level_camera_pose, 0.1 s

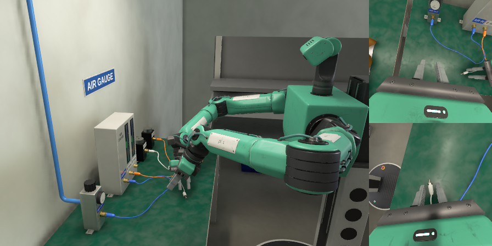R 3 688 1077, 11 85 -52, -98 -1 -22, 28. L -39 522 841, -52 85 10, 17 -1 99, 28. Camera 734, 0 34 94, 100 -1 0
R501672519511585448402499478028 L490631460448585510517499599028

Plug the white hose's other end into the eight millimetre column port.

R501675520511585449402500478028
